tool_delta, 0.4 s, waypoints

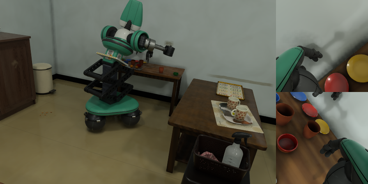R 158 579 2435, 0 100 0, -6 0 100, 79, tips 15 0 125, 23 93 125, 7 94 126, -10 40 66, -22 39 59. L 50 554 2686, 0 100 1, -44 1 -90, 96, tips 15 12 123, 24 -106 124, 7 -106 126, -10 -40 67, -22 -39 60. Base. Camera 1183, 3 38 93, 100 -8 0

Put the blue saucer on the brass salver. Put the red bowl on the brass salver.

R499500501500500500501t500500500i500500500m500500500r500500500l500500500 L501500500500500500500t500500500i500501500m500500500r500500500l500500500 B474534564
